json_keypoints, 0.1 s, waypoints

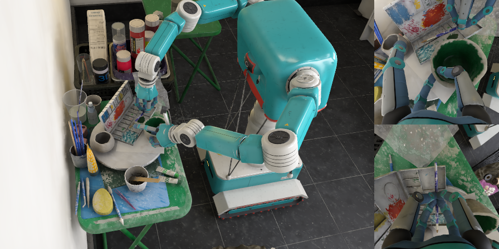R 575 52 83, 5 3 -100, -8 100 3, 2, tips 0 -7 122, 8 0 122, 0 8 122, -8 0 122. L 575 199 90, 48 -58 -65, -49 -80 35, 4, tips 0 10 122, 76 0 122, 0 -7 121, -76 0 122. Camera 725 1055 1123, -20 -64 -74, -97 24 7
{"right": {"points": [568.6, 48.2, 203.1, 576.0, 41.0, 83.0, 574.3, 62.6, 83.6], "thumb": [0.0, -7.0, 121.8], "index": [7.8, 0.0, 122.0], "middle": [0.0, 8.0, 121.8], "ring": [-8.2, 0.0, 122.1]}, "left": {"points": [517.0, 269.0, 168.4, 569.1, 189.4, 94.3, 580.7, 208.2, 86.0], "thumb": [0.0, 10.1, 121.7], "index": [76.2, 0.0, 121.7], "middle": [0.0, -6.8, 121.1], "ring": [-75.8, 0.0, 121.8]}}

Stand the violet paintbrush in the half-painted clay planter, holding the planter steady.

{"right": {"points": [569.2, 48.2, 202.7, 575.8, 42.1, 82.7, 574.3, 62.0, 83.2], "thumb": [0.0, -2.1, 119.3], "index": [-1.2, 0.0, 117.2], "middle": [0.0, -1.3, 116.4], "ring": [2.0, 0.0, 116.5]}, "left": {"points": [517.9, 269.0, 169.1, 570.9, 190.8, 94.4, 580.8, 206.8, 87.4], "thumb": [0.0, 3.7, 118.0], "index": [76.1, 0.0, 121.7], "middle": [0.0, 2.4, 115.9], "ring": [-75.7, 0.0, 121.8]}}
